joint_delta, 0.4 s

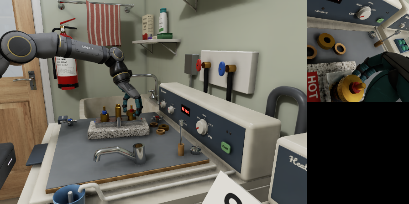R joints -31 48 -12 56 -21 75 89, 587 155 94, -7 11 -99, 48 -87 -13, 36, tips 0 15 102, 20 66 105, 5 63 104. Torso joints 579. Base. Camera 414 -616 335, 31 92 -25, 95 -32 0

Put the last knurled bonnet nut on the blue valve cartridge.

R502501502497502501496510t512494502i500503500m501506501 B500500500
